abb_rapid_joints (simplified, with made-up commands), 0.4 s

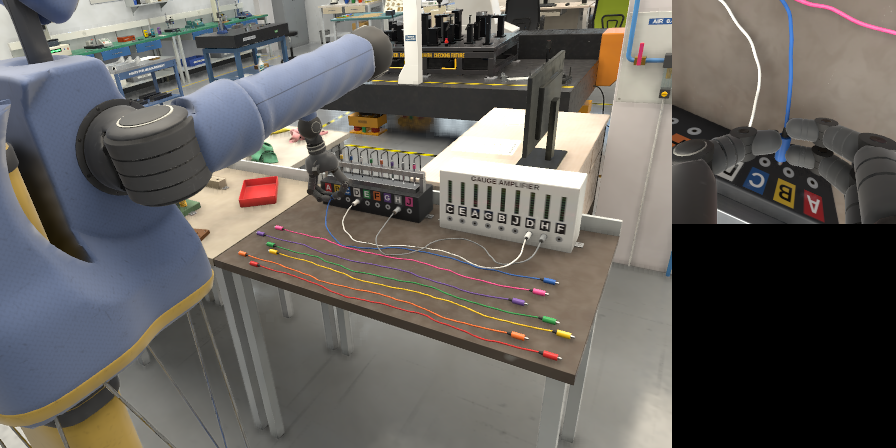R joints 97 7 -116 81 -71 1 55, 849 42 78, 12 -12 -98, -32 93 -16, 3, tips 0 -14 158, 15 11 159, -15 12 160. Torso joints 791. Base. Camera -346 -898 779, 70 55 -47, 57 -81 -10
MoveAbsJ [96.8,6.9,-115.9,81.2,-71.2,1.4,54.9], v10, fine, tool0;
g_MoveTo 3.0;
Set_thumb [0.0,-13.8,158.2];
Set_index [15.2,11.2,159.0];
Set_middle [-15.2,12.3,160.2];
Set_torso [790.6];
Set_base [0.0,0.0,0.0];

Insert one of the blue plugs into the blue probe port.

MoveAbsJ [93.5,3.7,-117.3,71.5,-72.6,2.7,60.5], v150, fine, tool0;
g_MoveTo 0.0;
Set_thumb [0.0,8.3,141.9];
Set_index [15.2,-5.9,148.3];
Set_middle [-15.2,-8.3,147.9];
Set_base [-0.1,0.0,0.0];
